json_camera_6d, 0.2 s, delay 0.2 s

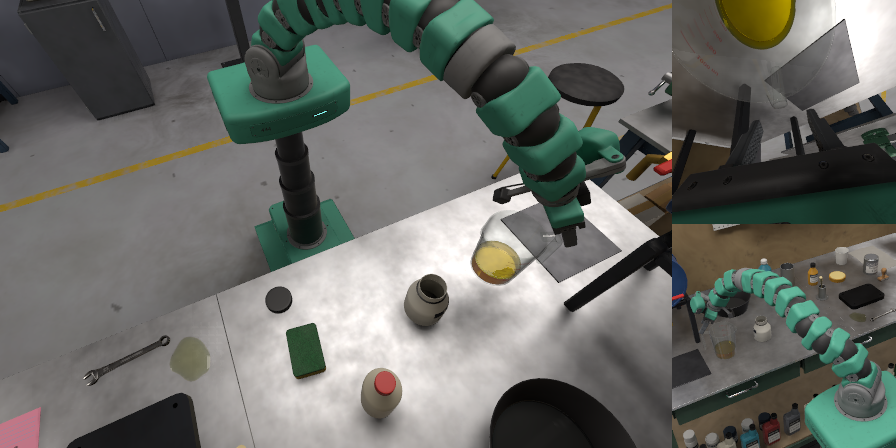R 449 4 659, 56 49 67, 4 -82 57, 62. Camera 724, -3 -58 -82
{"arm": {"position": [0.449, 0.004, 0.659], "rotation": [-0.827, 0.296, 0.478, 0.039, -0.818, 0.573], "gripper": 0.062}}

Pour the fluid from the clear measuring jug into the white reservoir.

{"arm": {"position": [0.466, 0.038, 0.696], "rotation": [-0.897, 0.218, 0.384, 0.045, -0.820, 0.571], "gripper": 0.062}}
